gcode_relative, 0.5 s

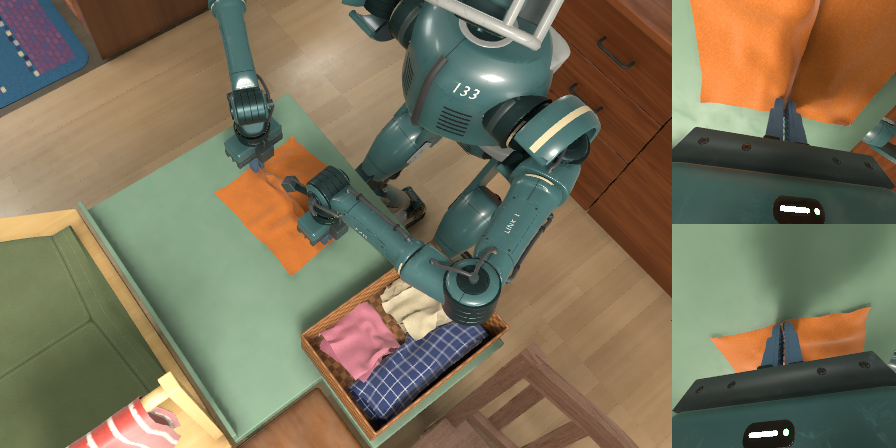R 410 -181 13, 0 0 -100, -100 -9 0, 4. L 392 36 13, 0 0 -100, -100 -9 0, 4. Base. Camera 734 437 1212, -28 -31 -91, -79 61 4

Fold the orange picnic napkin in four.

T1 G91 G1 X2.8 Y1.0 Z4.0 A0.0 B-0.6 C0.0 S0.0
T2 G91 G1 X0.5 Y-0.9 Z4.2 A0.1 B-0.5 C0.0 S0.0
